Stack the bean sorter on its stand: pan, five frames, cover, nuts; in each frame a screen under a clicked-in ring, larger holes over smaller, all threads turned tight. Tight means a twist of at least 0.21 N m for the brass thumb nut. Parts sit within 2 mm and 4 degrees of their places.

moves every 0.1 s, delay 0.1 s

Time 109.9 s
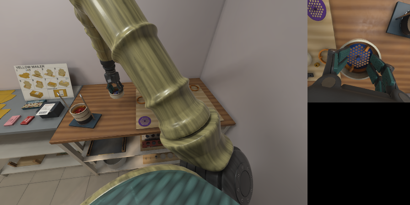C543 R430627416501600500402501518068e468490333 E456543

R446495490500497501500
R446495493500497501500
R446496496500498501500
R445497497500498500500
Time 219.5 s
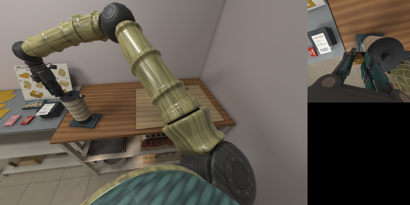C543 R359605385500600500580500439025e474516365 E456543

R500500500500554500500
R500501500500555499500e491487483
R500501500500554499500
R500501500500554500500
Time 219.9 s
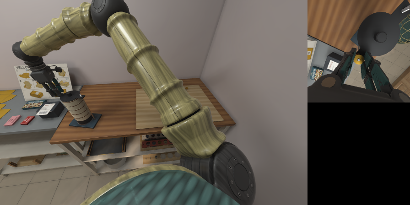C543 R359606385500600500509500400025e471510358 E456543

R500501500500554500500
R500501500500554500500e489489481
R500501500500555499500
R500501500500554499500
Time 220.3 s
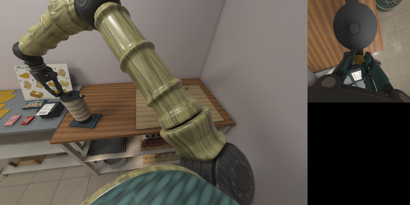C543 R359606385500600500433500426025e466505349 E456543

R500501500500554500500
R500501499500554500500e488491477
R500501500500554500500
R500501500500554499500
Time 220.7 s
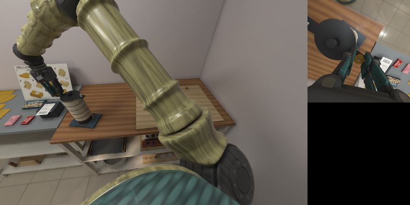C543 R359606385499600499400499500025e460501339 E456543

R500500499500554499500e485496475
R500500499500554499500
R500500500500554499500
R500500500500554499500
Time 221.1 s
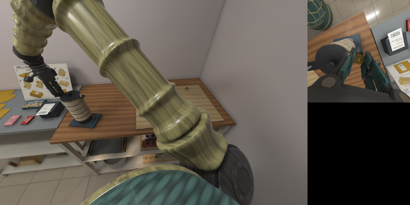C543 R359605385500600499431500573025e454499328 E456543

R500500500501555499500e485500475
R501500500501554500500
R501500500501537500500
R500500500500516500500
